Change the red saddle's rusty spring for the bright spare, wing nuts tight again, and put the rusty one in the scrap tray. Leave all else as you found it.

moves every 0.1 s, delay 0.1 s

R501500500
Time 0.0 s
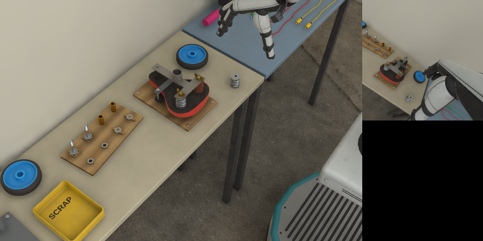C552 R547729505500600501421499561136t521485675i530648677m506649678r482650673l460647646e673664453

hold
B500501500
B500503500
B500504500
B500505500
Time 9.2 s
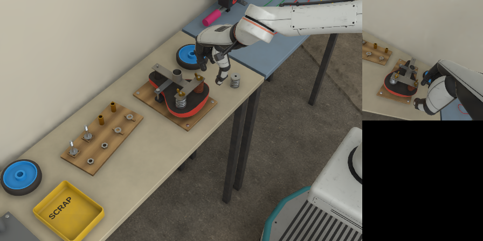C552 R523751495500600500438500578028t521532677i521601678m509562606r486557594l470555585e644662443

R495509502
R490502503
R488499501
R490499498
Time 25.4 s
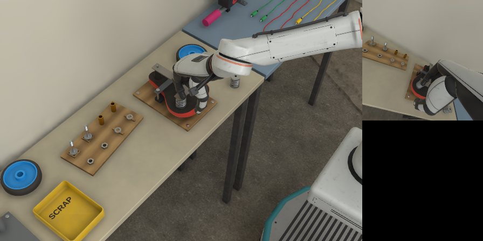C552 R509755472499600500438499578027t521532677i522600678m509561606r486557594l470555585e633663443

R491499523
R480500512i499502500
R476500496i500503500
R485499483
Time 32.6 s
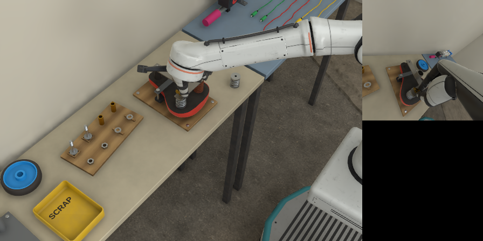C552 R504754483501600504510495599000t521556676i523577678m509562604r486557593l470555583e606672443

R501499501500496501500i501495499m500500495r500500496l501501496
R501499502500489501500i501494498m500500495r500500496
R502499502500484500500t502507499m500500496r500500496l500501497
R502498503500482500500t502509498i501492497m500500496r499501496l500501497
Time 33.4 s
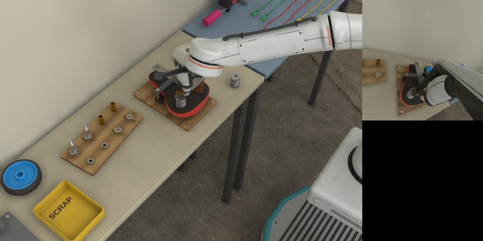C552 R504754484500600505475495597000t521557676i523576678m509562592r486558583l470558574e617667444

R502490504500485501500t503514495m500502498r499502498l500501499
R503483504500492501500
R511480510500496501500r499502499
R522483521500496501500t502511496i502489496r500502499
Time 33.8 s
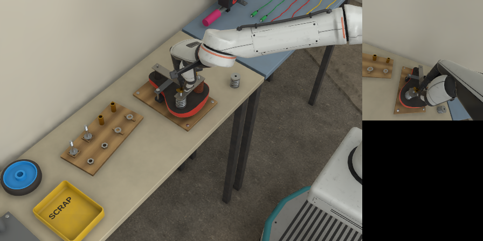C552 R504751485499600504455496589000t521557676i523576678m509564590r486560580l469559572e624665444

R533489530500495501500t502510497i502491497m500500499
R538494535499494501500t502511496i502489496
R539499536500494501500t502513496i502488496
R539506537500494500500t502514495i502487495
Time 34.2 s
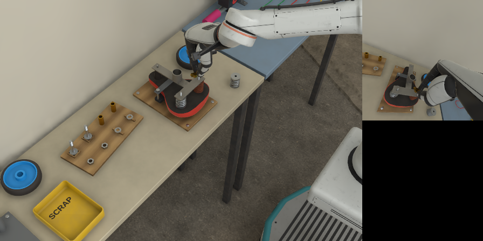C552 R516746496498600503449496586000t521557676i524576678m509564589r486561580l469559572e637663444

R535516532500493500500
R527529525501493500500
R520541517501493500500
R510548509501494500500
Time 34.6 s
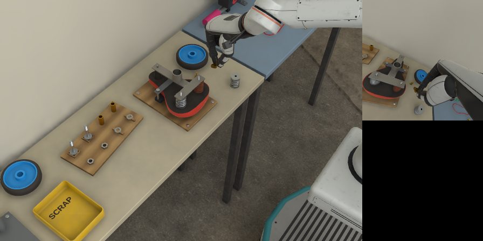C552 R530753510497600503439496579000t521557676i524576678m509564589r486561580l469559572e645662443

R504548503501495500500
R501544500500496500500
R501533499500497501500
R501523499
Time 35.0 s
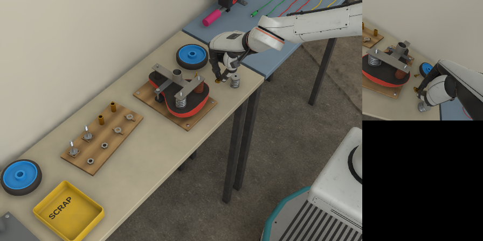C552 R533773513498600503433496574000t521557676i524576678m509564589r486561580l469559572e640662446

R501513499501499500500
R500505499t502511496i501489496
R500501500t502507498i501494498
Rt502505499i501495499
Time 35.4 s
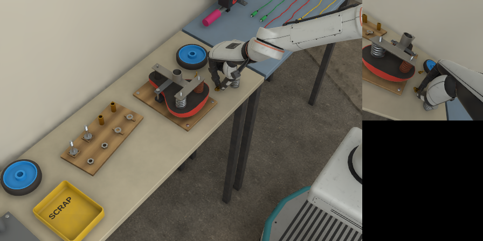C552 R533780513497600503431496573000t521557676i523576678m509564589r486561580l469559572e637663447

Rm500500501
Ri500494498
Rr500500501
hold
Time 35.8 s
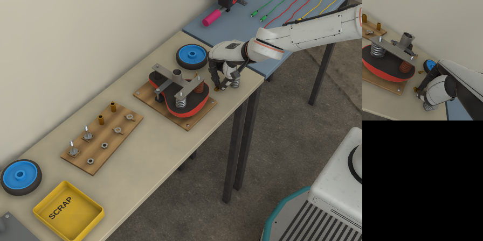C552 R533781513497600503431496573000t522557676i523577678m509564589r486561580l469559572e637663448

hold
R501500500t501503499i501497499
R501501500t500501500i500499500r500500499
Rt500499500i500501500
R501500500t500498500i500501500
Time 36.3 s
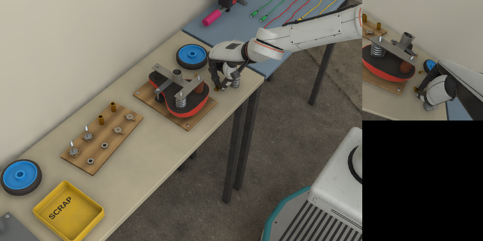C552 R533781513497600503431496573000t522556677i523577678m509564590r486561580l469559572e637663448

Rt500498500i499502500
R501499500t500497500i499503500
R501492500t500491500i499508500m500500503r500498503l500499502
R500485500t500491500i499508500m500498509r500499505l501497507
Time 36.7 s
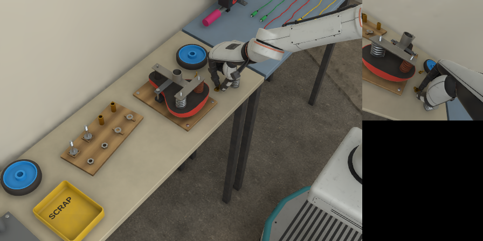C552 R533781513497600503431496573000t521554677i523579678m510564590r486561580l469559572e637663448

R500479500t500494500m500499506r500496507l500498505
R501476500m499499509r500498509l501497505
R501471500m499499507l501498504
R500468500m499498506r499501505l501498504
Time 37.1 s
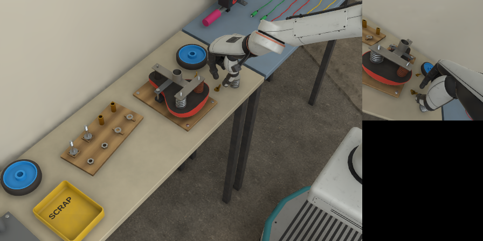C552 R533773513497600504431495573008t521546676i522587678m509562598r486557588l469556578e640662445

R500473500m500500503r500500503l501500503
R500482500499500500500m500501502
R501491500l500501502
R501496500
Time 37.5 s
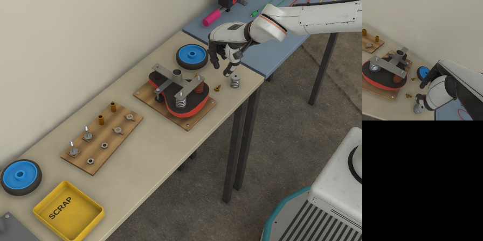C552 R533762513497600503432496573008t521545677i522587678m509561605r486557593l470555583e645662443

R501498500
hold
hold
hold
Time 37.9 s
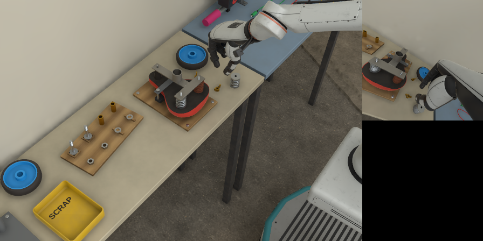C552 R533761513497600503432496573008t521545677i522587678m509562605r486557594l470555584e645662443

Rt500499500i500503500m500500501
Rt499486503i500518503m499501513
Rt499464504i504539504m498520549
Rt500451500i509547500m498550565
Rt501455495i508536496m499579552
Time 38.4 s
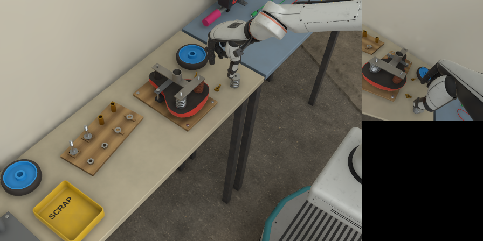C552 R533761513497600503432496573052t520520681i524618683m507570642r486557594l470555584e645662443

Ri508523495m502558522
Rm502534503
Rm502514499
Rm501509500
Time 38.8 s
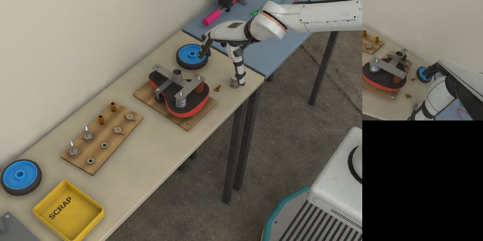C552 R533761513497600503432496573136t521485675i534649677m508643678r486557594l470555584e645662443

hold
hold
hold
R499489499500499500500t500505502i500499501m500499500
R496478498500498500500t500512502i500493501m500493500
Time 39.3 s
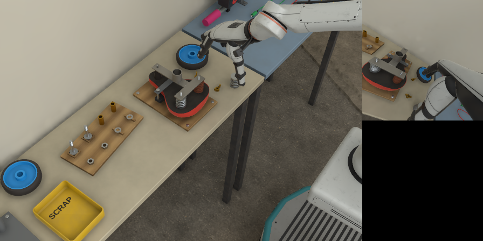C552 R533761513497600503432496573136t521485675i534649677m509649678r486557594l470555584e645662443

R487469495499497500500t500516501i500489501m500488500
R478467492499497499500t500512500i500487500m500488500
R468472487499496499500t500509500i500489500m500488500
R461479483499496499500t500511500i500489500m500488500
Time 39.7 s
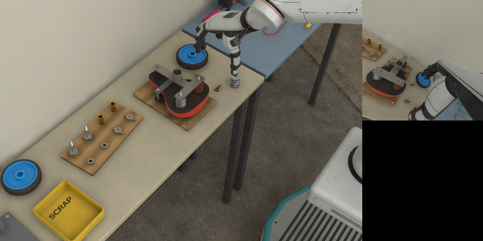C552 R527749511498600502429497570115t522501677i534636678m509638678r486557594l470555584e644662443

R457485482499497499500t500513500i500488500m500488500
R456488482499497499500t500511500i500488500m500488500
R460493484499497500500t500510500i500488500m500488500
R466496486499497501500t500509500i500488500m500488500
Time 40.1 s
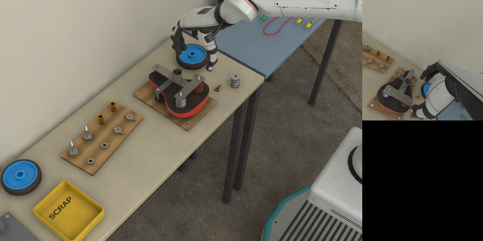C552 R509742503500600501426500567086t521514677i534621678m509623678r486557594l470555584e632663447

R478501491499497501500t500509500i500488500m500488500
R489505495t500509500i500488500m500488500
R497508499t500509500i500495500m500489500
R501508500t500507500i500495500m500495500
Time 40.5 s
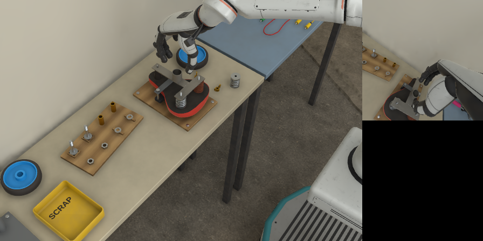C552 R498742498501600500423501564059t522525677i534605678m509607678r486557594l470555584e624665449

R502509500t500503500i500497500m500497500
R502509500t500500499i500498500
R501508500t500505499i500497499m500496499r500500498l501500499
R501508500t500501500i500499500m500499500r499500500l501500500
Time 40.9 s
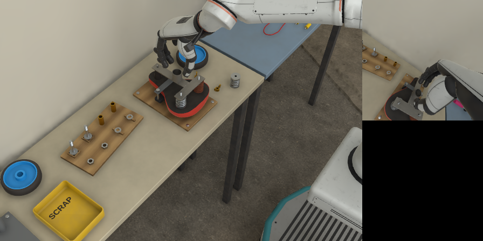C552 R498746498500600500423500564048t522531677i534601678m509600678r486557594l470555584e623665450

R501509500m500501500
R502509501r500500501l500500501
R502508501m500501500
R502507500
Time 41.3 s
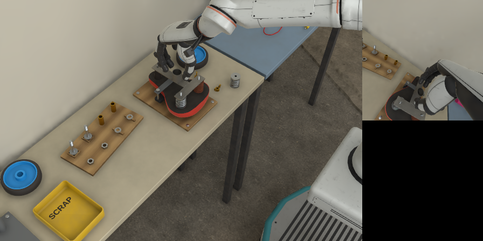C552 R498751498500600500423500564046t521533677i534600678m509600678r486557594l470555584e623666450

R501505500
R501501500
hold
hold
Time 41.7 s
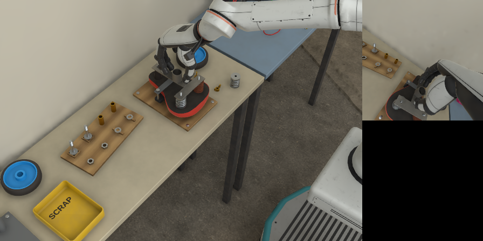C552 R498753498500600500423500564046t521533677i534600678m509600678r486557594l470555585e622666450

hold
R501500500t500503500i500497500m500497500
R501501500t500509500i500491500m500492500
R502501500t500512500i500488500m500488500
R502500500t500512500i500487500m500488500
Rt500509500i500494500m500495500
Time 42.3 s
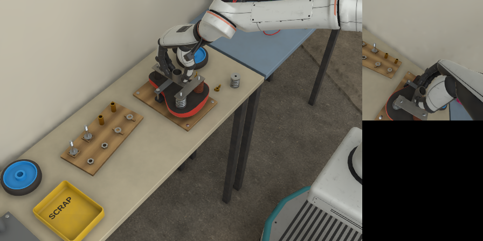C552 R498754498500600500423500564030t522540677i534591678m509593678r486557594l470555585e622666450

Rt500500499i500499499
Rt501511496i499495498m500494497r500500498l500500498
R501499500t502522492i498489496m499489495r500500496l501500496
R501493500t503530489i497486495m499485493r500500496
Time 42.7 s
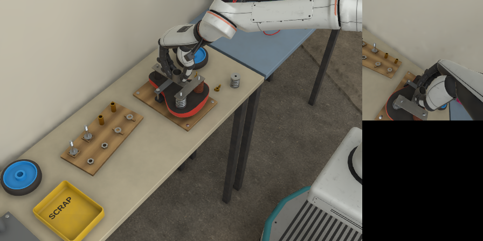C552 R498754498500600500423500564022t522544677i534586678m509588678r486557593l470555584e622666450

R501487500r500500496l501501496
R500483499i497486495r500500496l501501496
R500484496r500500496
R497487484r500501496l500501497
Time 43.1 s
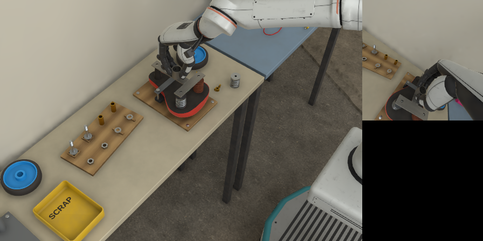C552 R498750498500600500423500564019t522546676i533586678m509588678r486557588l470556579e623666450

R493490471t502528490m500485493r500501496l500501497
R489492458500499500500
R487495452r499501497l500501497
R486497449500499499500
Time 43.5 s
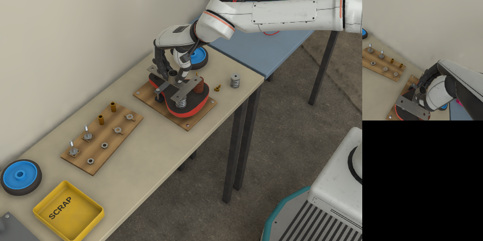C552 R495746487500600500423500564019t522546676i533585678m509588678r487558583l470557575e623665447

R486499448r499502498l500501498
R486504449499499500500
R488511453
R491525462499499500500r500502498l500501499
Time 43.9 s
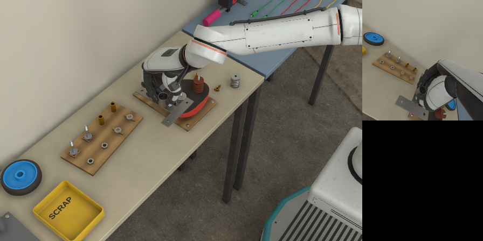C552 R488746464500600501422500563019t522546676i533585678m509588678r486559581l469559573e619666443

R493537472
R497546485499499500500
R500547494
R502540500500499501500
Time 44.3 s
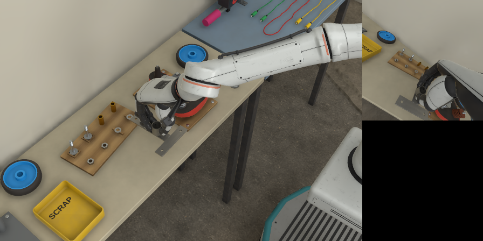C552 R484762451501600500421500562019t522546676i533585678m509588678r486561579l469560572e612669440

R502530501
R502520501
R502513501
R502505501
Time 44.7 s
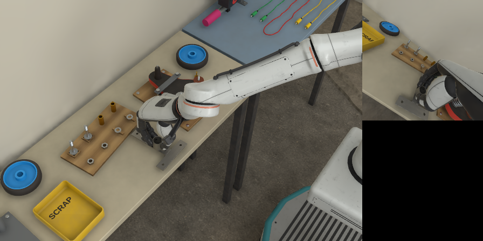C552 R484776451500600500421500561019t522546676i533585678m509588678r486561579l469560572e608671440

R501500501
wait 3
R502500500t501514496i499493498m499492497
Rt500499500i500499500m500499500
Ri500501500m500501500
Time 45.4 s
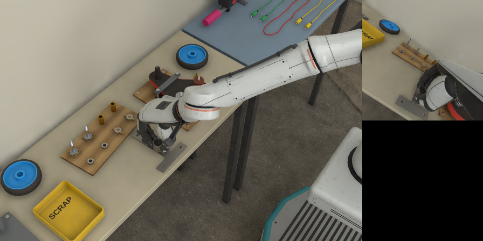C552 R484778451500600500421500561020t522546676i534585678m509588678r486561579l469560572e607671440

Rt500499500i500502500m500502500
Rt500499500i500503500m500502500
R501499501t500498500i500503500m500503500
R501491501t500491500i500510500m500509500r500498505l501498505
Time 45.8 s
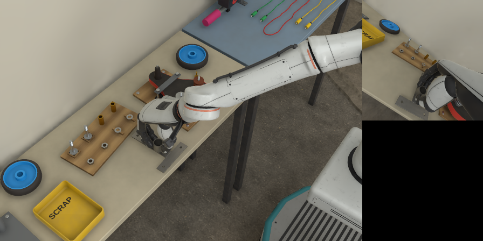C552 R485779451500600500421500561025t521543676i534588678m509590678r486561579l469560572e607671440

R501482500t500489500i500512500m500511500l500498504
R501475500t500492500m500508500r500498510l501497508
R501472500m500503500r500498507l500499505
R501463501r500500505l500500504
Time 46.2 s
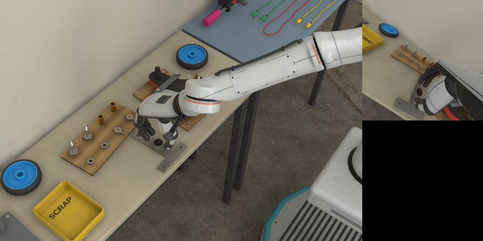C552 R485771451500600500421500561047t521532676i534600678m509601678r486558587l469557579e610670440

R502456503r500500503l501500502
R507454509499501500500r500500503l501500502
R513458518l501500502
R519468529r500499502l500500502
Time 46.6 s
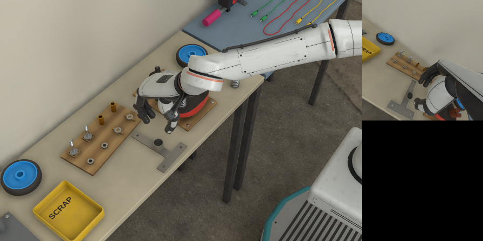C552 R486753454500600500422500562048t521532676i534601678m509601678r486558592l470557582e615668441

R524479538l500499502
R528491542500501500500
R529497542l501499501
R529499542
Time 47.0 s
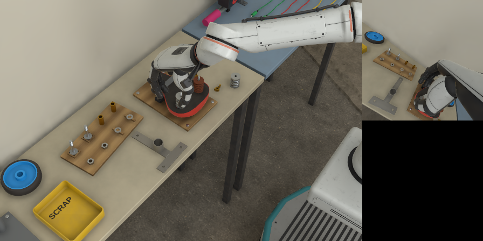C552 R497746470499600499422500562048t521532676i534601678m509601678r486557594l469556584e626664444

R528499543
R528501543501501499500
R528504541
R524513535500501500500
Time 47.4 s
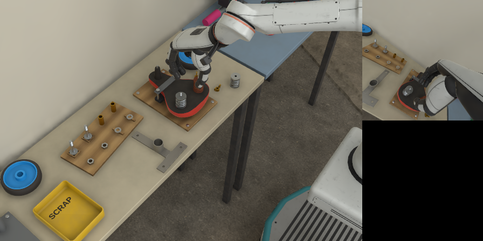C552 R509746489500600500422500563048t521532676i534601678m509601678r486557594l470555585e634663445

R518521526500501500500
R510526514
R504527505501501500500
R501524500
